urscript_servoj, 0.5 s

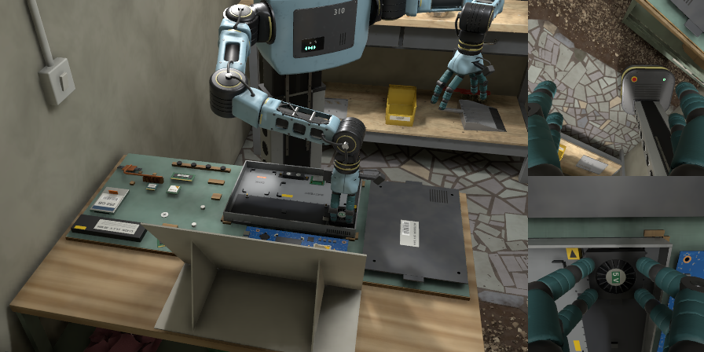R joints 77 31 -90 81 80 -81 84, 541 -142 55, 0 0 -100, 83 -56 0, 39, tips 19 -28 131, 19 28 131, -19 28 131, -19 -28 131. L joints 96 71 -86 121 -84 97 -39, 415 269 219, 0 0 -100, 0 -100 0, 112, tips 19 66 131, 19 -66 131, -19 -66 131, -19 66 131. Torso joints 737. Base. Camera 1407 -665 925, -75 27 -60, 36 93 -3
servoj([1.3464, 0.5468, -1.5704, 1.4093, 1.3877, -1.4221, 1.4735]) # right
rq_move(165) # right
set_thumb([0.019, -0.028, 0.131]) # right
set_index([0.019, 0.028, 0.131]) # right
set_middle([-0.019, 0.028, 0.131]) # right
set_ring([-0.019, -0.028, 0.131]) # right
servoj([1.6840, 1.2335, -1.5028, 2.1195, -1.4604, 1.6935, -0.6768]) # left
rq_move(0) # left
set_thumb([0.019, 0.066, 0.131]) # left
set_index([0.019, -0.066, 0.131]) # left
set_middle([-0.019, -0.066, 0.131]) # left
set_ring([-0.019, 0.066, 0.131]) # left
set_torso([0.737])
set_base([0.000, 0.000, 0.0000])

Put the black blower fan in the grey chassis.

servoj([1.3462, 0.5541, -1.5694, 1.4136, 1.3868, -1.4193, 1.4709]) # right
rq_move(199) # right
set_thumb([0.019, -0.017, 0.128]) # right
set_index([0.019, 0.010, 0.126]) # right
set_middle([-0.019, 0.010, 0.126]) # right
set_ring([-0.019, -0.010, 0.126]) # right
set_base([0.000, 0.000, -0.0001])
